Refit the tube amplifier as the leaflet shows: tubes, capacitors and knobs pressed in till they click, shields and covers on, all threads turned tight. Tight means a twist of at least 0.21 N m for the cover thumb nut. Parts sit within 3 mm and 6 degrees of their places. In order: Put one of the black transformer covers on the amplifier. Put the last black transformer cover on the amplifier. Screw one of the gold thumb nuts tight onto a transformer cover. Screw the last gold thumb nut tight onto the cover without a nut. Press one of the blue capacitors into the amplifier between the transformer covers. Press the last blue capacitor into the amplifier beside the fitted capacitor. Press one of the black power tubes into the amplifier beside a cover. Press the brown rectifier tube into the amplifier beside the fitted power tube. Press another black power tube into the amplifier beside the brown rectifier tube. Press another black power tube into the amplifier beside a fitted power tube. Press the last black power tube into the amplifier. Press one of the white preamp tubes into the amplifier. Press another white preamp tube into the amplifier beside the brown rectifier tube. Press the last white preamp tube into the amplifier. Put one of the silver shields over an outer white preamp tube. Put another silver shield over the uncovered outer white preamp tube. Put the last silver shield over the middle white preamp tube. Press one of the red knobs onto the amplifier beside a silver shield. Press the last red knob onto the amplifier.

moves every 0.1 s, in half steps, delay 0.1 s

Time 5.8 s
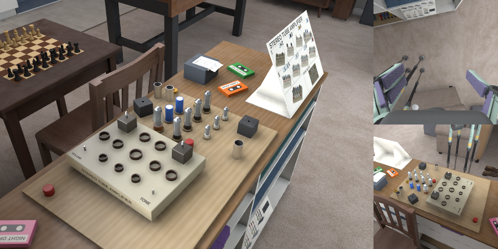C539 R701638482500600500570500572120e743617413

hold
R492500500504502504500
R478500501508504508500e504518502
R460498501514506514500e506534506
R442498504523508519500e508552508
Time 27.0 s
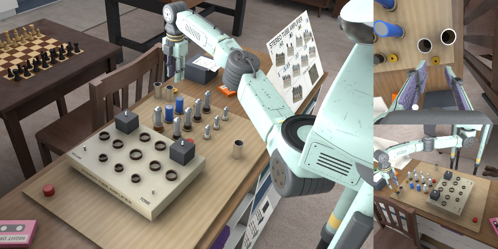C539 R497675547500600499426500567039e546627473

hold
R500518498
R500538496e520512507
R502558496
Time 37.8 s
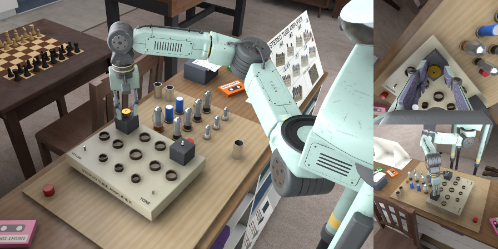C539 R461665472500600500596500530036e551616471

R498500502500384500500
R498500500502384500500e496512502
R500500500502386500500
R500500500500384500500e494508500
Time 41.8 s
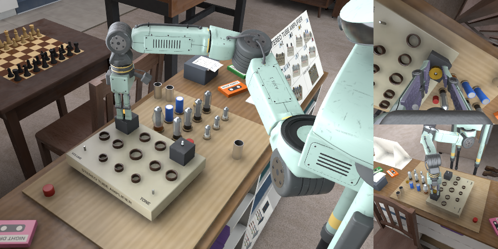C539 R460666472499600500521500598025e551610470

R508500500500614498500
R508500498500614498500
R508500498500616498500e502504502
R508500496498616498500e502502502
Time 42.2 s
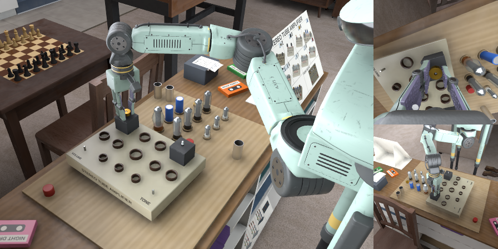C539 R460666473499600500580500560025e551609469

R506500496498616498500e502492498
R506500496498616498500e502500500
R506500494498614500500
R504500494498616500500
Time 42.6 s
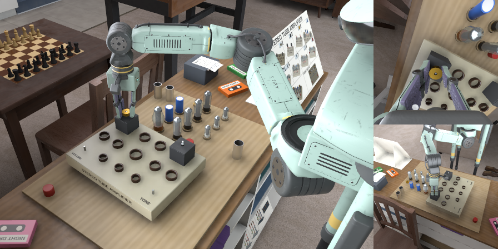C539 R461666473500600501596500474025e551609469

R504500494498618500500
R502500494498618500500e500478492
R502500494498608500500
R502500494500568500500
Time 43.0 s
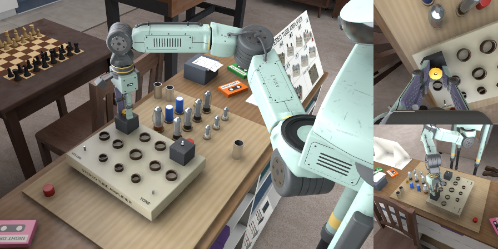C539 R461666472500600500554500416025e551606468

R502500496500530500500
hold
hold
R500500500500500500500
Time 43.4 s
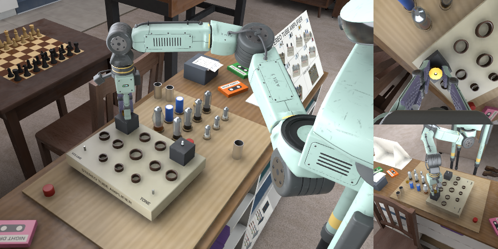C539 R461666472500600501525500403025e551605468

hold
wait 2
R500500498500496500511
R500500496500490500500
R500500496498480500500
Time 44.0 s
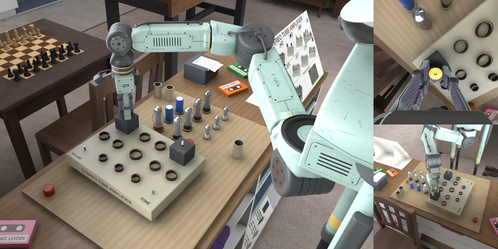C539 R461666472500600500526500404028e551605468

R500500500500464500500
R502500502500432500500e500514506
R502500500500404500500
R502502500500388500500e500526510
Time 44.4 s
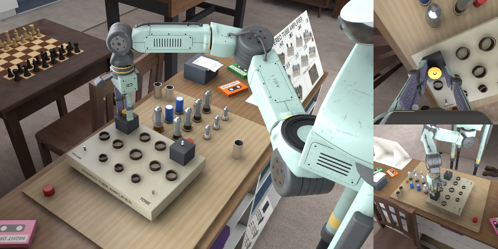C539 R461666472500600500558500419036e551607468

R500500502500384500500
R500500502500386498500e496520506
R500500500500386500500
R500500500500386500500e498516504
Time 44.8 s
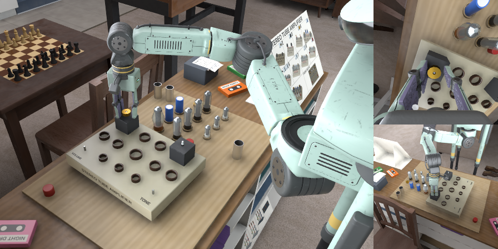C539 R461666472500600500599500487036e551612470

R500500502500386500500
R498500502500384500500e496516504
R498500500500384500500
R500500500500386500500e494512502
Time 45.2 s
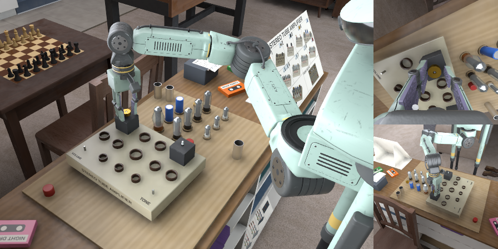C539 R461666472500600500584500554036e551616471

R500502500502386500500
R500500502502384500500
R498498500500384500500e494512502
R498500500500386500500
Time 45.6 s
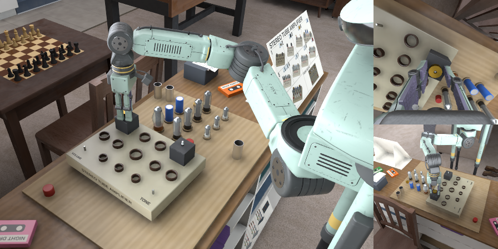C539 R461666472500600500508500600036e550620472

R498500500500386500500
R500502498500384500500e496512502
R500500500500384500500
R500498500500382500500e494504500
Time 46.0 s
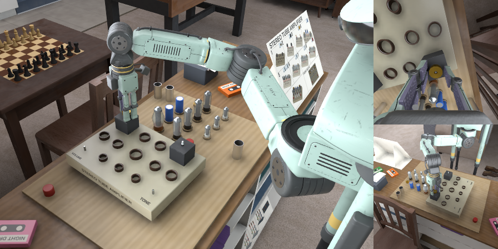C539 R461666472500600500434500575036e550623473

R498500500500384500500
R498500498500386500500e496508500
R500500498500386500500e502488498
R500498498502386500500e506482498
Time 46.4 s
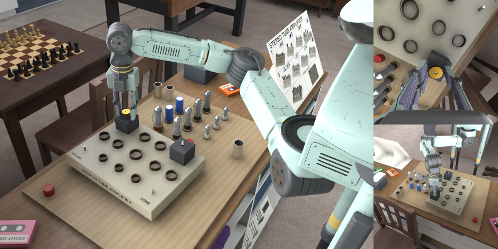C539 R461666472500600499400500502036e549624473

R502500500500386500500e502494500
R500500498500384500500
R500500500500384500500e500514502
R500500498500384500500e500506500
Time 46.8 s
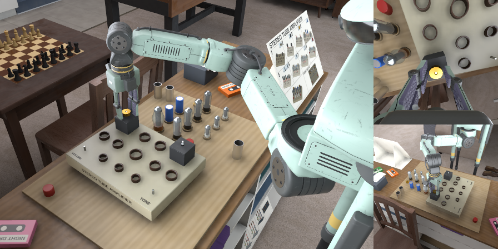C539 R461666472500600500429500429036e549623473

R502500500500392500479
R500500500500430500500
R500500500500472500500
R500500500500508500500
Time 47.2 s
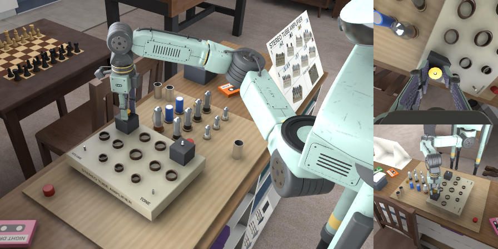C539 R461666472500600500482500402030e549625473

R500500498500534500500
R500500500500568500500e504492500
R500500500500596500500
R500500500500612500500e502486498
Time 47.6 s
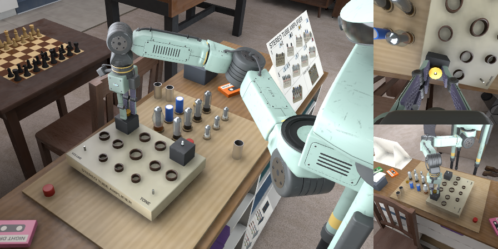C539 R461666472500600500453500412025e549625473

R500500500500616500500
R500500502500618500500e506486498
R500500502500614500500
R502500502500614500500e504484498
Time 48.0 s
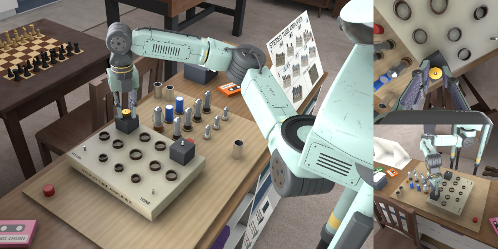C539 R461666472500600500404500474025e549622472

R502500502500616500500
R502500502500616500500e508484498
R504500502500618500500
R504500502500616500500e504478496
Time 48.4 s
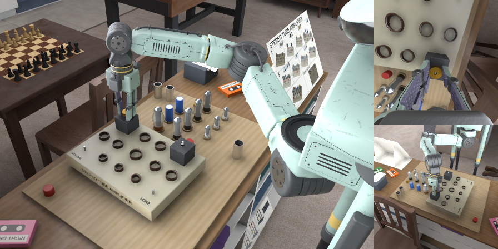C539 R460666472500600500415500553025e550619472

R504500502500616498500
R506500502500616498500e504480496
R506500500500616500500
R506500500500616500500e506480496
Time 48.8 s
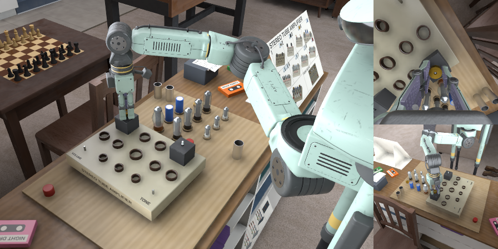C539 R460666472500600500481500598025e550616471

R506500500500616498500
R506500500498616498500e502476492
R506500498498616498500
R506500498500618500500e504474492
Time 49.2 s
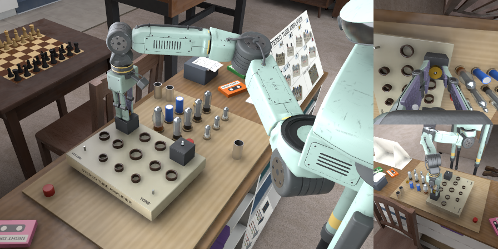C539 R461666472500600500558500581025e551612470

R504500498500616498500e502492498
R504500498498618498500
R504500498498618500500
R504500496500616500500e502500500
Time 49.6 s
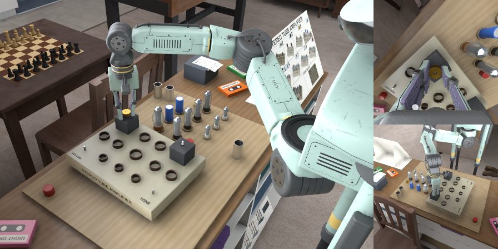C539 R461666472500600500599500512025e551610469

R504500496500614500500
R502500498498618500500
R502500498498616500500
R502500498500618500500
